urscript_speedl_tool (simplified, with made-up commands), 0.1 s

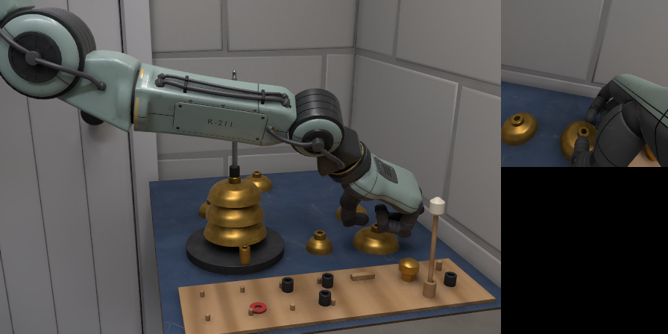R 206 367 793, 0 91 42, 100 0 1, 15, tips 22 33 129, 23 80 131, 8 53 89, -13 48 79. Base. Camera 400, 0 32 95, 100 0 0

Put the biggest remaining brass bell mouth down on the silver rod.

speedl(in_tool([-0.018, -0.001, 0.042, 0.00, 0.00, 0.00]), a=5)
rq_move(222)
set_thumb([0.000, 0.000, 0.000])
set_index([0.000, 0.000, 0.000])
set_middle([0.000, 0.000, 0.000])
set_ring([0.000, 0.000, 0.000])
set_base([0.000, 0.000, 0.00])
